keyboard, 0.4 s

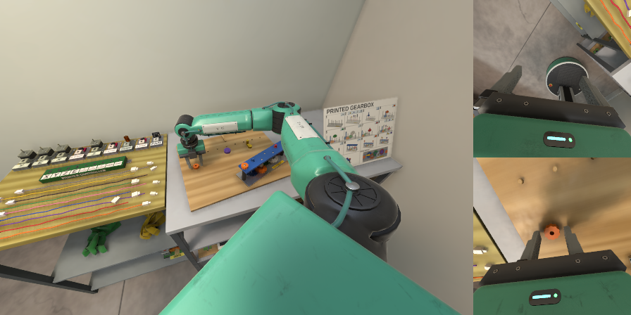R -193 544 515, 0 100 -1, 95 0 30, 44. L -552 315 38, 0 100 0, 70 0 72, 110. Base. Head -46 44. Camera 581, 0 70 72, 100 0 0

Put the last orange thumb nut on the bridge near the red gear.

R> f8
